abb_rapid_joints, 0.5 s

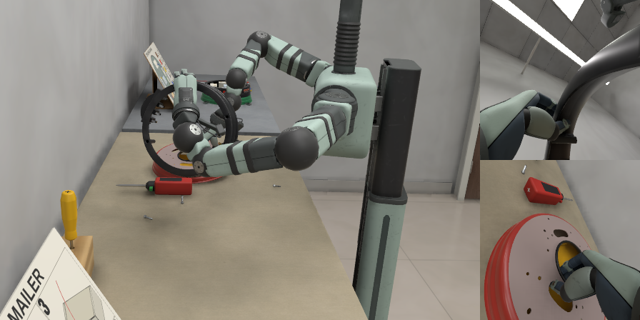R joints 114 23 62 117 55 16 -29, 457 -67 40, -10 -16 -98, 88 45 -16, 0, tips 14 34 102, 17 42 105, 4 38 102, -11 39 101. L joints 91 80 69 105 -61 -39 -64, 454 244 347, 35 -94 -4, -1 3 -100, 0, tips 13 -35 103, 17 -45 104, 4 -46 103, -10 -43 101. Torso joints 679. Base. Camera 117 1539 611, 14 -93 -33, -99 -16 5
T_ROB_R: MoveAbsJ [113.6,23.3,61.6,116.9,55.5,15.9,-28.9], vmax, fine, tool0;
T_ROB_R: g_MoveTo 0.0;
T_ROB_R: Set_thumb [13.8,34.3,102.1];
T_ROB_R: Set_index [17.4,41.6,104.6];
T_ROB_R: Set_middle [4.2,38.1,102.1];
T_ROB_R: Set_ring [-10.7,38.9,101.0];
T_ROB_L: MoveAbsJ [91.5,79.9,69.4,105.1,-60.8,-38.9,-64.3], vmax, fine, tool0;
T_ROB_L: g_MoveTo 0.0;
T_ROB_L: Set_thumb [12.9,-34.9,102.8];
T_ROB_L: Set_index [17.2,-45.3,103.6];
T_ROB_L: Set_middle [4.2,-45.6,103.2];
T_ROB_L: Set_ring [-10.4,-43.5,101.0];
Set_torso [679.0];
Set_base [0.0,0.0,0.0];

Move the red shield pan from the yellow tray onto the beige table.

T_ROB_R: MoveAbsJ [116.1,28.1,62.8,121.0,53.4,17.3,-28.9], vmax, fine, tool0;
T_ROB_R: Set_thumb [14.7,57.2,91.1];
T_ROB_R: Set_index [15.0,22.0,94.1];
T_ROB_R: Set_middle [4.2,34.8,100.0];
T_ROB_R: Set_ring [-9.4,35.6,99.3];
T_ROB_L: MoveAbsJ [91.7,80.1,69.4,105.2,-60.5,-39.0,-64.4], vmax, fine, tool0;
T_ROB_L: Set_thumb [14.8,-56.2,91.8];
T_ROB_L: Set_index [16.4,-28.2,94.6];
T_ROB_L: Set_middle [3.6,-40.8,100.6];
T_ROB_L: Set_ring [-10.1,-41.5,100.1];
Set_base [-0.1,0.2,0.0];
